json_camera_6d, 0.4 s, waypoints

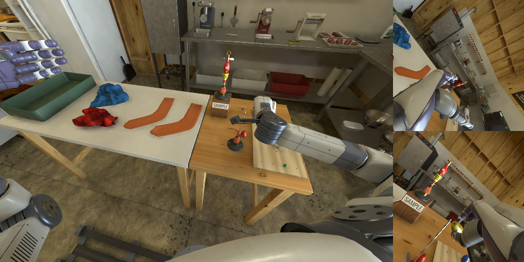R 253 -86 625, 17 12 98, 17 -98 9, 11, tips 15 28 124, 15 63 125, 7 44 64, -10 42 57, -22 41 52. L -293 -146 258, 97 -22 11, 22 56 -80, 96, tips 15 12 123, 21 -106 124, 4 -106 125, -13 -107 122, -28 -104 102. Camera 1387, 0 -69 -73
{"right": {"position": [0.253, -0.086, 0.625], "rotation": [-0.970, -0.152, 0.191, 0.172, -0.981, 0.093], "gripper": 0.011, "thumb": [0.015, 0.028, 0.124], "index": [0.015, 0.063, 0.125], "middle": [0.007, 0.044, 0.064], "ring": [-0.010, 0.042, 0.057], "little": [-0.022, 0.041, 0.052]}, "left": {"position": [-0.293, -0.146, 0.258], "rotation": [-0.115, -0.799, -0.590, 0.216, 0.560, -0.800], "gripper": 0.096, "thumb": [0.015, 0.012, 0.123], "index": [0.021, -0.106, 0.124], "middle": [0.004, -0.106, 0.125], "ring": [-0.013, -0.107, 0.122], "little": [-0.028, -0.104, 0.102]}}

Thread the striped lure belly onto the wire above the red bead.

{"right": {"position": [0.244, -0.104, 0.601], "rotation": [-0.836, 0.257, 0.485, -0.317, -0.947, -0.044], "gripper": 0.000, "thumb": [0.015, 0.036, 0.122], "index": [0.016, 0.056, 0.123], "middle": [0.006, 0.044, 0.065], "ring": [-0.010, 0.041, 0.058], "little": [-0.021, 0.041, 0.052]}, "left": {"position": [-0.293, -0.146, 0.258], "rotation": [-0.115, -0.799, -0.590, 0.216, 0.559, -0.800], "gripper": 0.096, "thumb": [0.015, 0.012, 0.123], "index": [0.021, -0.106, 0.124], "middle": [0.004, -0.106, 0.125], "ring": [-0.013, -0.107, 0.122], "little": [-0.028, -0.104, 0.102]}}
